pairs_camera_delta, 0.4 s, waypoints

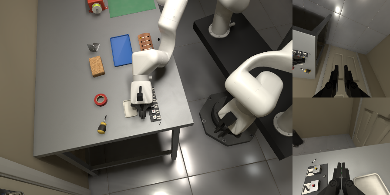R -17 75 1107, 5 100 5, -100 4 7, 2. L 278 120 878, -28 62 73, 52 74 -42, 13. Camera 1042, -8 -45 -89

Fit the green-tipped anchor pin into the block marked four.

R: position x=+6 y=-21 z=-31 rotation rx=+13.2 ry=-22.9 rz=-8.2 grip=-1 | L: position x=+0 y=+0 z=+0
